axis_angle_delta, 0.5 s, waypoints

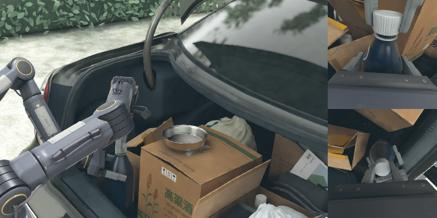R 580 31 266, 0 0 -100, -79 -61 0, 38. L 585 27 173, 79 -52 -31, -55 -84 0, 96. Camera -361 -1311 1177, 58 70 -42, 78 -62 6

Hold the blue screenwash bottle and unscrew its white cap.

right position: -0.1 0.0 0.2; rotation: 0.00 0.00 1.00 49.9; gripper: 2.7
left position: 0.0 0.0 0.0; rotation: 0.50 -0.09 0.86 0.3; gripper: 8.6
